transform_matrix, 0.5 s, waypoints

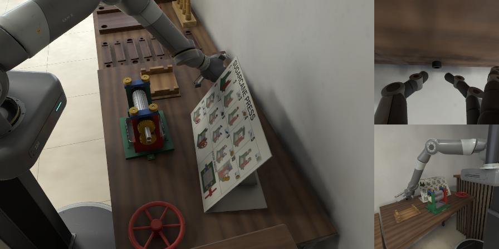R 640 585 53, 71 31 -63, -37 93 3, 39, tips 0 -32 176, 30 123 159, 0 30 178, -30 125 157. Base. Camera 532 -427 845, -6 68 -73, 100 9 0
matrix: -0.595 -0.373 0.712 0.640 -0.214 0.927 0.307 0.585 -0.775 0.030 -0.631 0.053; gripper: 0.039; thumb: 0.000 -0.032 0.176; index: 0.030 0.123 0.159; middle: 0.000 0.030 0.178; ring: -0.030 0.125 0.157
base: 0.000 0.000 0.000

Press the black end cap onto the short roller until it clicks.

matrix: -0.594 -0.374 0.712 0.644 -0.214 0.927 0.308 0.588 -0.775 0.031 -0.631 0.042; gripper: 0.038; thumb: 0.000 -0.033 0.176; index: 0.030 0.124 0.157; ring: -0.030 0.124 0.157
base: 0.000 0.000 -0.001
